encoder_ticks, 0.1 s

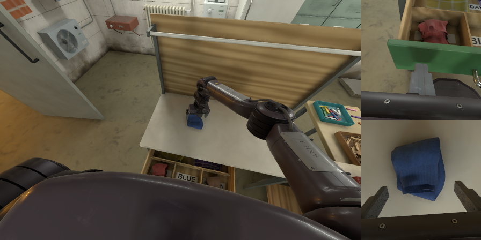R joints 74 -2 -94 40 -69 -10 113, 590 4 882, 10 3 -99, 31 -95 0, 110. L joints -34 43 -83 91 81 -3 42, 79 220 771, 78 1 -62, 0 -100 -1, 0. Torso joints 826. Base. Head 12 56. Camera 123 17 1525, 55 11 -83, 20 -98 0
2885,2023,976,2504,1260,1930,3332,110,1658,2540,1101,3084,2968,2010,2526,0,826,0,0,2048,2179,2685

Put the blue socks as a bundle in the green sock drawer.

2883,2002,970,2463,1268,1940,3316,110,1647,2531,1122,3070,2956,2023,2530,0,827,0,0,2048,2179,2685
